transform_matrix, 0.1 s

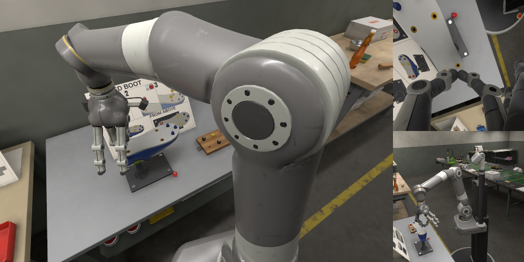R 453 265 250, -1 0 -100, -97 25 0, 0, tips 0 -13 175, 30 111 168, 0 7 178, -30 111 168. Base. Head -14 46. Camera 19 137 694, 68 -17 -72, -24 -97 0
matrix: -0.247 -0.969 -0.005 0.453 -0.969 0.247 -0.001 0.265 0.002 0.005 -1.000 0.250; gripper: 0.000; thumb: 0.000 -0.013 0.175; index: 0.030 0.111 0.168; middle: 0.000 0.007 0.178; ring: -0.030 0.111 0.168
base: 0.000 0.000 0.000
head: -0.245 0.800

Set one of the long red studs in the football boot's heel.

matrix: -0.248 -0.969 -0.005 0.439 -0.969 0.248 0.000 0.252 0.002 0.004 -1.000 0.250; gripper: 0.003; thumb: 0.000 -0.019 0.175; index: 0.030 0.117 0.163; middle: 0.000 0.013 0.178; ring: -0.030 0.117 0.163
